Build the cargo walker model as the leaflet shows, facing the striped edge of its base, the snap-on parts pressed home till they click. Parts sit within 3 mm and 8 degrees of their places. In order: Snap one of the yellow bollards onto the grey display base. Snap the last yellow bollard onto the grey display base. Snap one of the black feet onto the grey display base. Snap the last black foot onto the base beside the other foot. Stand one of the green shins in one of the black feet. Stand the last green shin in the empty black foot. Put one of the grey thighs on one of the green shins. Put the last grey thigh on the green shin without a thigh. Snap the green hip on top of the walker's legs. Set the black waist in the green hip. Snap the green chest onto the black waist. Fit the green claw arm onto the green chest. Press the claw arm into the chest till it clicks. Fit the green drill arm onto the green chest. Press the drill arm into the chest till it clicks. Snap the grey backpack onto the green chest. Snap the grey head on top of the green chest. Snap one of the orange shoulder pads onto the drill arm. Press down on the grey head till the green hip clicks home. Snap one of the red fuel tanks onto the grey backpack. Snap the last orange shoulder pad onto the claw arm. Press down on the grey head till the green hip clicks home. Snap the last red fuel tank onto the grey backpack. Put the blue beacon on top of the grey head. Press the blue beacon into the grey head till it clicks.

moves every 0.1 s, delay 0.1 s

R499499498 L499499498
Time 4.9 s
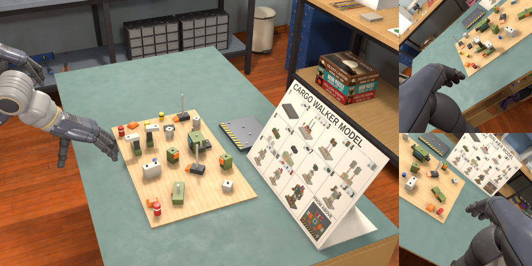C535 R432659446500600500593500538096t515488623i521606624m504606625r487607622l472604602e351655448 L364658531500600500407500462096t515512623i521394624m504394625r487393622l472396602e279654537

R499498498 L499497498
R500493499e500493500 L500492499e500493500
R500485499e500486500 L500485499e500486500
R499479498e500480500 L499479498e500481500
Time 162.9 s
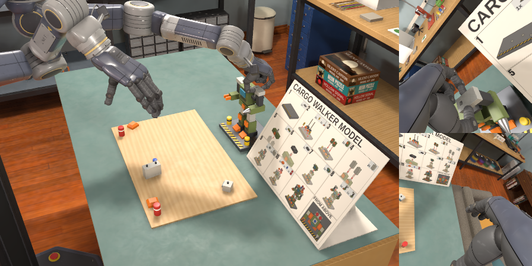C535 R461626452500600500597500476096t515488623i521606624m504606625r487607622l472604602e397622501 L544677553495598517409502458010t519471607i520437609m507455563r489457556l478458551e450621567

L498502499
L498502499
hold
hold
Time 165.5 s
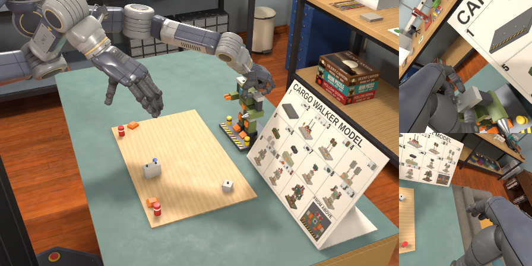C535 R461626452500600500597500476096t515488623i521606624m504606625r487607622l472604602e397622501 L543682553495598517408502460019t517477607i518429608m507457570r490459560l478460555e449623567

Li499500500m500500504r500499503l500500503
L498495501r500500502l500500502
L498491502m500500502l501501502
L497491503r500500502l501501502
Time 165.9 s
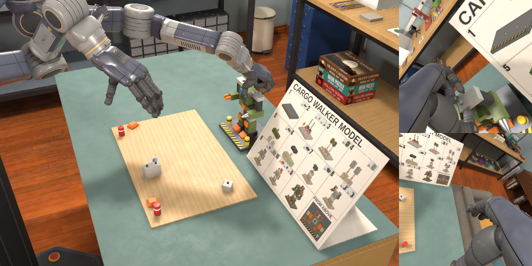C535 R461626452500600500597500476096t515488623i521606624m504606625r487607622l472604602e397622501 L543681554495598517408502460018t517476607i517429608m507457574r490459564l478461558e449623568

L496493503r500500502
hold
Lr500501501
L498498499
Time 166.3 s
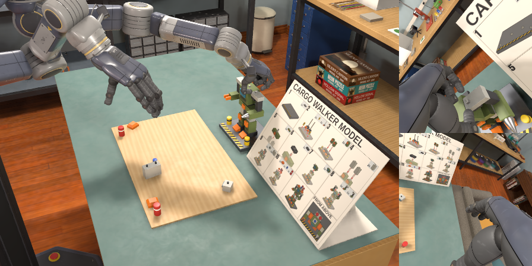C535 R461626452500600500597500476096t515488623i521606624m504606625r487607622l472604602e397622501 L543679555495598517408502460018t517476607i517429608m507456574r490460566l479461560e449622569

hold
Lt500496500i500504500
Lt500489500i501511500
Lt500498499i500502499m500500499r500500499
Lt500500499i500502500m499500500r501500500
Lt501496500i501504500
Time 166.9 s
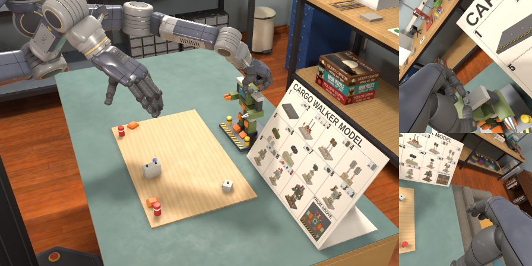C535 R461626452500600500597500476096t515488623i521606624m504606625r487607622l472604602e397622501 L543679555495598517408502460010t517470606i518435608m507456574r490460566l479461560e449622569

Lt500502500i501504500m500500499
Lt500499500i500503500m501500500r499500500
Lt500497500i500502500r499500500
Lt500496500i500502500m500500501
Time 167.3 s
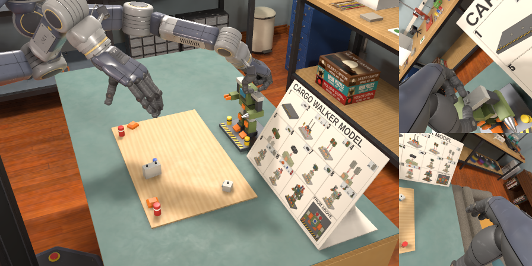C535 R461626452500600500597500476096t515488623i521606624m504606625r487607622l472604602e397622501 L543679555495598517408502460008t517471606i518439608m507456574r490460566l479461560e449622569

Lt500496500
L498500500t500500499i500502499m499500500
L498502500t501498498i501504498m500500497r500500498l500499498
L498504501t500501500i500501500m499500500r501500500l500499500
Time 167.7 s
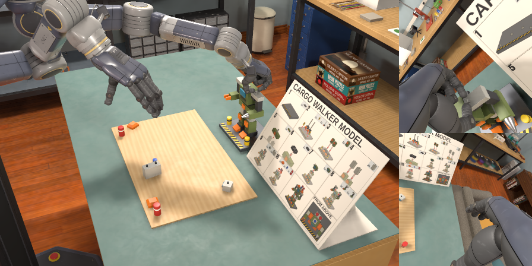C535 R461626452500600500597500476096t515488623i521606624m504606625r487607622l472604602e397622501 L542679555495598517408502460003t517467606i518441608m506457574r490460566l479461560e449623569

L497505502t500498499i500502499m500500499r500500499l500500499
L497506502t500499501i499498501m500500502r500500501l500500501
L497509502i499497502
L496511503t500500502i499497503
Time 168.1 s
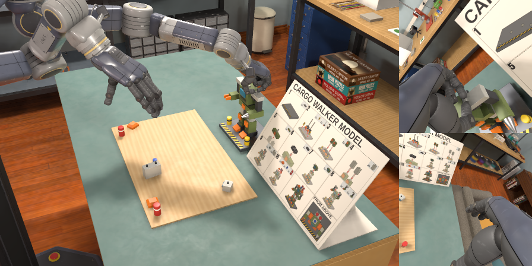C535 R461626452500600500597500476096t515488623i521606624m504606625r487607622l472604602e397622501 L542680555496598517408503460000t518465605i519443606m506457573r490460565l478461559e448623570

L497512504t500501501i499499502
L497514504t500499500i500502500m500500498r500500498l501500499
L496515505t500497500m500500497r500500497l501500497
L496516505i500502501m500500497
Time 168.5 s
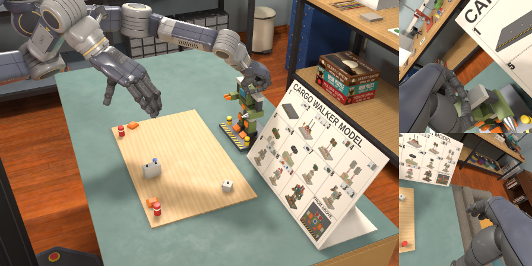C535 R460626451500600500597500476096t515488623i521606624m504606625r487607622l472604602e397622501 L542681555497599517408504461000t518464604i519442605m506457573r490460565l479460559e448624570

L496516504m500500497r500500497l501500497
L496516504t501500502i500501502m500500497r500500497
L496516505m500500497l500500498
Lt501499501m500500497r500500497l500500498
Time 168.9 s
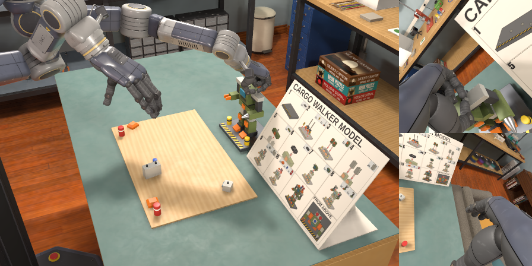C535 R460626451500600500597500476096t515488623i521606624m504606625r487607622l472604602e397622501 L542681556497599517408504461000t518463603i519443604m506457568r490460561l479460555e448624570

L495517505
Lm500500497r500499497l500499498
hold
L495517505t500499502m500500497l500499498
hold
L495518505m500499498r499499499l500499499
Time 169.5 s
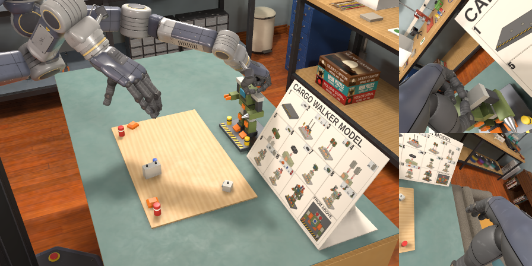C535 R460626451500600500597500476096t515488623i521606624m504606625r487607622l472604602e397622501 L542681556497599517408504461000t518463603i519443604m506457564r490459557l478459552e448624570

hold
hold
Lm500499500r500498499
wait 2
L496516505
L495515506
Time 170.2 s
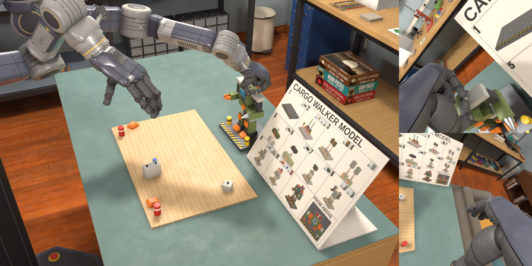C535 R460626451500600500597500476096t515488623i521606624m504606625r487607622l472604602e397622501 L542681556497599517408504461000t518462603i519443604m506455563r490457556l478458551e448624570

L495514506
L496513505
hold
L495512505
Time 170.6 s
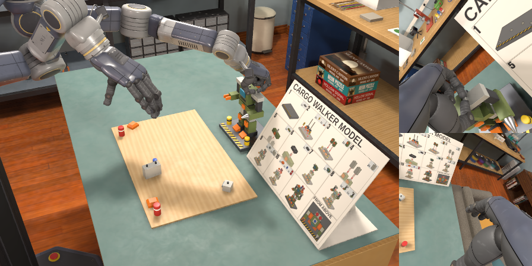C535 R461626451500600500597500476096t515488623i521606624m504606625r487607622l472604602e397622501 L542681556497599517408504461000t518462603i519443604m506455563r490457556l478458551e448624570

hold
hold
L496503504500500501500
L496495503500500500500t500501502i499499503m500501502r500501502l501501501
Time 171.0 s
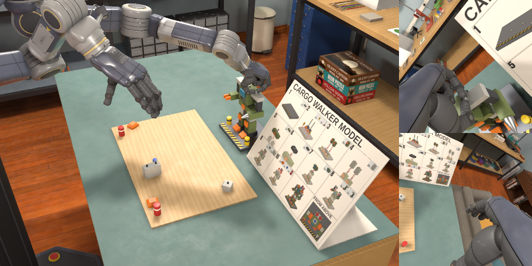C535 R461626452500600500597500476096t515488623i521606624m504606625r487607622l472604602e397622501 L542681556497599517408504461000t518462604i519444605m506455563r490457556l478458551e448624571

L494491506497503499500t500505503i499495503m500500506r500501503l501503503
L490489509494506499500t500507502i499493502m500503509r500502508l501502507
L484493513491509499500m500501504r500501505
L481498515490510499500m500500502l500500504
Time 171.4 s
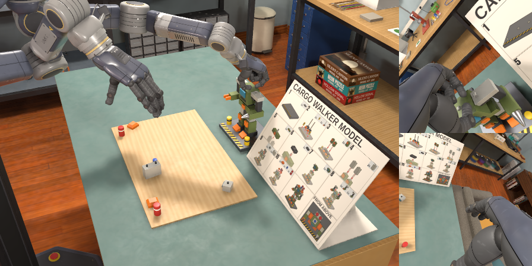C535 R461626452500600500597500476096t515488623i521606624m504606625r487607622l472604602e397622501 L538678560499600508405502468006t518468606i518437608m506457571r490459563l479461557e442625582

L486500512492508499500m500499504r500500502l500500502
L493500506495505500500
L497500501r500500502
hold
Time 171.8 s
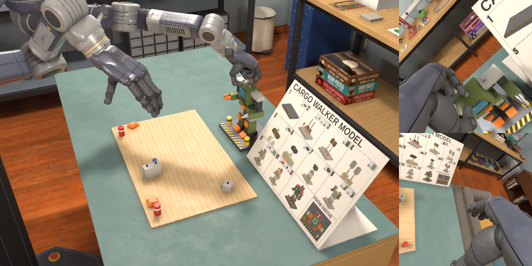C535 R461626452500600500597500476096t515488623i521606624m504606625r487607622l472604602e397622501 L535678564500600500403500476008t518469607i518436608m506456574r490459565l479461559e436628588

Lr500501501
Lr500501501
hold
hold
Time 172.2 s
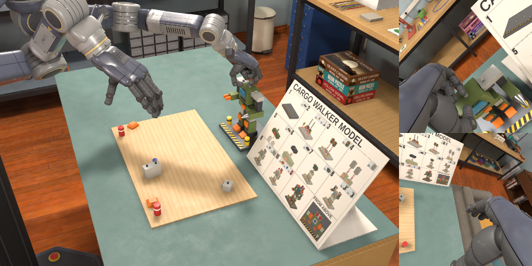C535 R461626452500600500597500476096t515488623i521606624m504606625r487607622l472604602e397622501 L535678563500600500403500476008t518469607i518436608m506456574r490460566l479461559e436628588

L499501499t499495500i500505500
L499502497
L499502497t500496500i501505500
L498503498i500504500e501499499
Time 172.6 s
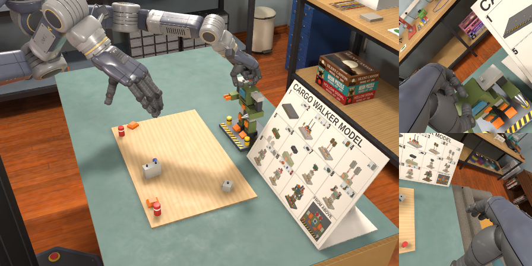C535 R461626452500600500597500476096t515488623i521606624m504606625r487607622l472604602e397622501 L535679563500600500403500476001t517465607i518441608m506456574r490460566l479461559e436628588

Lt500499500i500503500
Lt500499500
Lt500501499i500500501
Lt500499498i500502499m500500499r500500499
L498503499t501497498i501504499m500500497r500500497l501500497
L498506499
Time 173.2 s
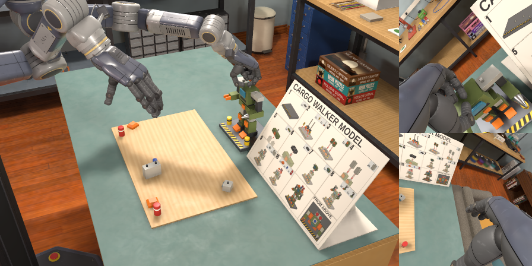C535 R461626452500600500597500476096t515488623i521606624m504606625r487607622l472604602e397622501 L535679563500600500403500476000t518463605i519444606m507456573r490460565l479461559e436628588

L497508499m500500497r500500497
L497510499i500502500m500500497r500500497l501500498
L497512499t500499500m500500497l500500498
L496513499m500500497r500500497l500500498
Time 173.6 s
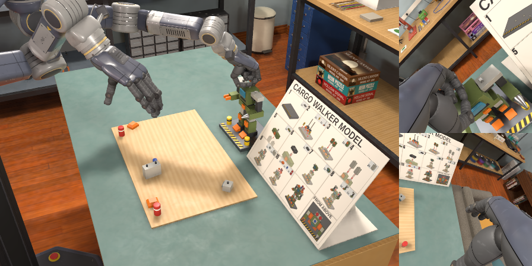C535 R461626452500600500597500476096t515488623i521606624m504606625r487607622l472604602e397622501 L536680563501600500403501476000t518461604i520448603m507456569r490460561l479461555e436628588

L496514499m500500497r500500497l500500498
L495515499m500500497l500499498
L495516499t499501501i499498504m500500497r500499498
L495517499m500499499r499498500l500499500
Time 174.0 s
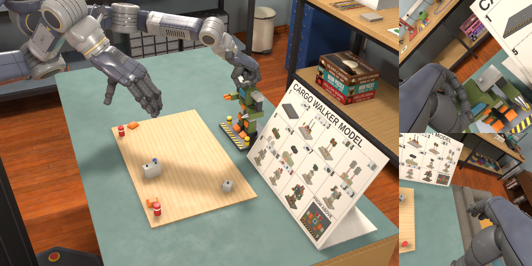C535 R461626452500600500597500476096t515488623i521606624m504606625r487607622l472604602e397622501 L536680563502600500403502476000t518461605i520448602m507456566r490460558l479460553e436629588

L495517498m500500501
Lr500499502l500500501
L495517499t500498499i499499504r500500501
Li499500504m500500499r500499499l500499499
Lm500499498r500499498
L495515499t501500500i499498505m500500498
L495505499500500502500t500501500i499497505m500500501r500501501l501501501
